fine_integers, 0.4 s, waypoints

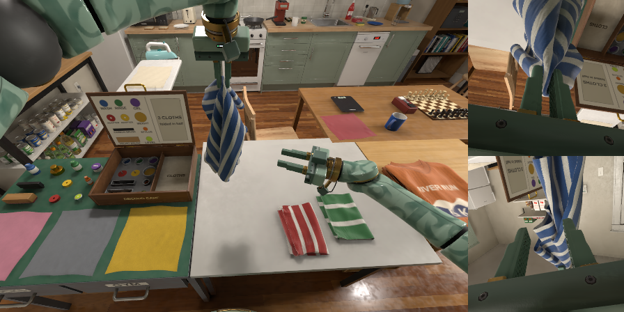R 508 -152 1101, 40 91 -9, -92 40 -4, 40. L 574 27 1308, 27 2 -96, -1 100 1, 10. Base. Head 0 46. Camera 108 0 1521, 70 0 -72, 0 -100 0
50773,-15157,110095,-9713,14286,8381,3989,57411,2668,130817,-151,28638,200,955,0,0,0,2,7998

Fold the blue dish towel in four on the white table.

50764,-14159,109414,-9126,14442,8612,3989,57408,2663,130834,-154,28637,195,566,1,-2,2,10,7999
